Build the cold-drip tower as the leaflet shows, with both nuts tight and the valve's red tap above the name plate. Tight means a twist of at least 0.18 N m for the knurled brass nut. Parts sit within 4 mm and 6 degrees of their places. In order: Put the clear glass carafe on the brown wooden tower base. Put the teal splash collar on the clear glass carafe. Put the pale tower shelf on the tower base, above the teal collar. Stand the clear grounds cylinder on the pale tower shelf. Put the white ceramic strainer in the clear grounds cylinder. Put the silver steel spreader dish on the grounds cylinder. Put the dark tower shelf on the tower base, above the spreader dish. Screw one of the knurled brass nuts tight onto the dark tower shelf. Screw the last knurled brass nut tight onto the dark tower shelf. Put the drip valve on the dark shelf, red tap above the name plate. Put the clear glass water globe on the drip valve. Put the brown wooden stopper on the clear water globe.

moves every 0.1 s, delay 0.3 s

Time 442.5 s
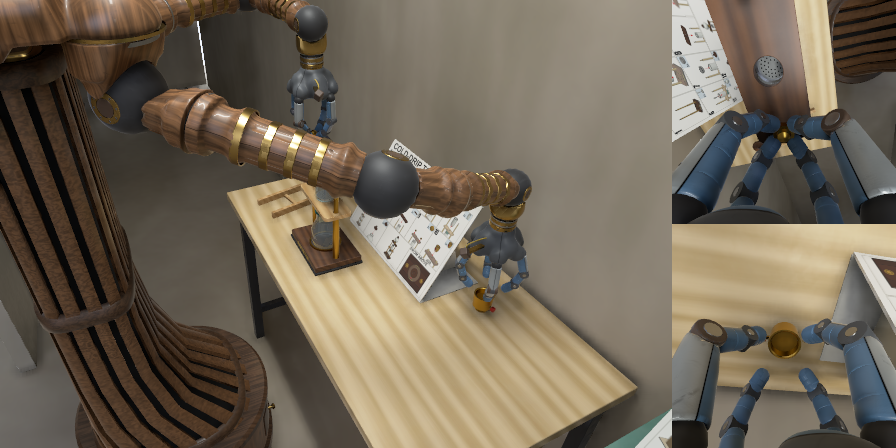C535 R590707482500600501523499597067t500456679i544500679m500543679r457500679e512599422 L480642564500600500435500424019t500519677i520499678m499481678r481500677e427569653

L498498500500547500500e501502499
L498498500500547500500
L498498500500547500500e502503498
L498498500500547500500
L498498500500547500500e502502498
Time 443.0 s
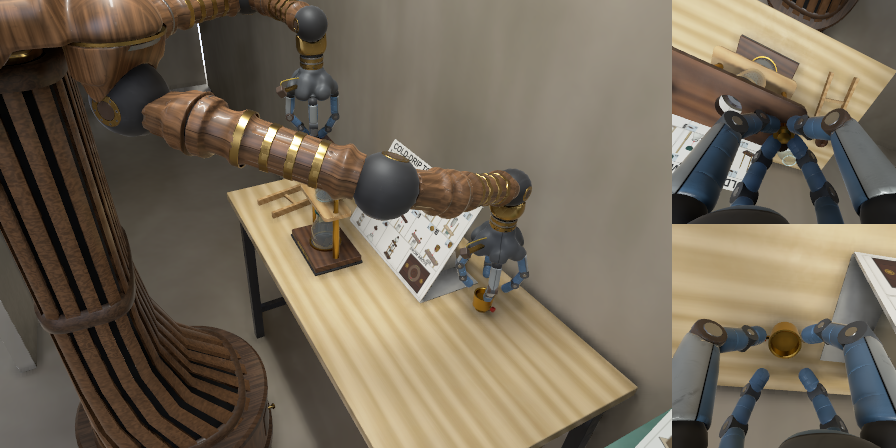C535 R590707482500600501523499597067t500456679i544500679m500543679r457500679e512599422 L480642564500600500400500504019t500519677i519499677m499481677r481500677e427571653

L498498500500547500500
L498498500500547500500e501500499
L498498500500547500500
L498498500500548500500
L498498500500548500500e501503500
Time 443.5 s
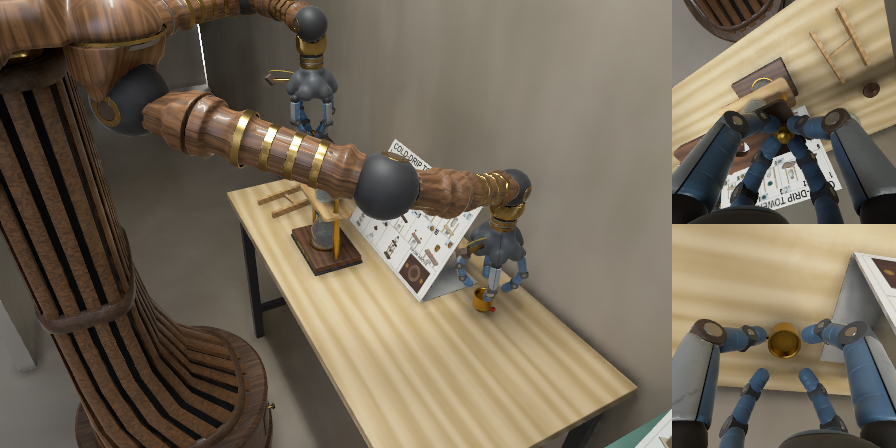C535 R590707482500600501523499597067t500456679i544500679m500543679r457500679e512599422 L480642564500600500442500581019t500519677i519499677m499481677r481500677e426572653

L498498500500541500500
L498499500500523500500
Li476502485m502526484r524498485
hold
hold
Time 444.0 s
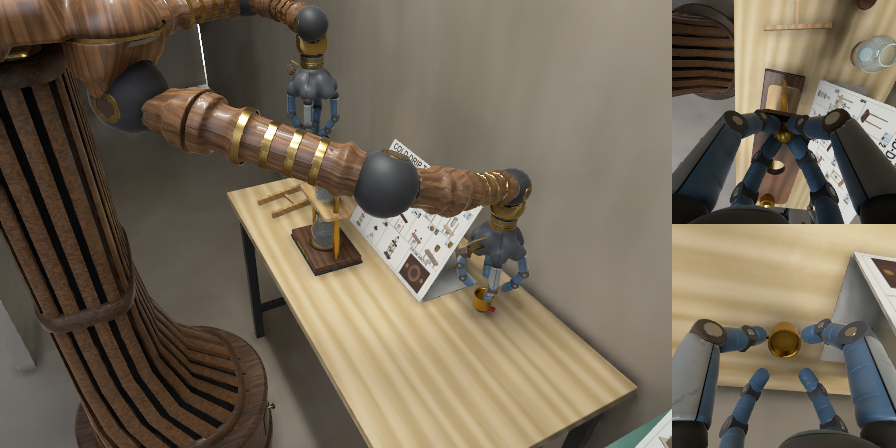C535 R590707482500600501523499597067t500456679i544500679m500543679r457500679e512598422 L480642564500600500525500597019t500519677i519499677m499481677r481500677e427573653

L498498500500519499500
L498498500500536499500
L498498500500526500500
hold
hold
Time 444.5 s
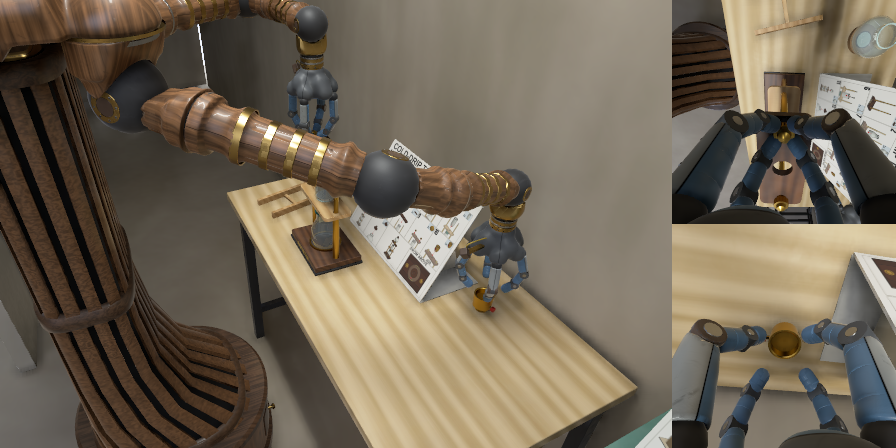C535 R590707482500600501523499597067t500456679i544500679m500543679r457500679e512599422 L480642564500600500542500591019t500519677i519500677m500481677r481500677e427574653

hold
L498498500500519500500e500497501
L498498500500536500500
L498498500500526500500
L498498500499509500500
